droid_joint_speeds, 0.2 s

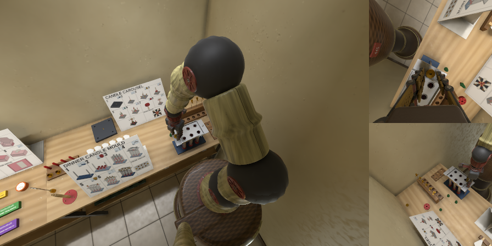R joints -6 -1 45 113 0 23 -116, 418 39 1022, 1 0 -100, 86 52 1, 34. Torso joints 378. Base. Camera 37 164 1853, 45 -22 -87, -43 -90 0

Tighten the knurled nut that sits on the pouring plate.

[0.00, 0.02, -0.01, -0.02, 0.05, 0.04, -2.29, 0.84, 0.000, 0.000, 0.000, 0.00]
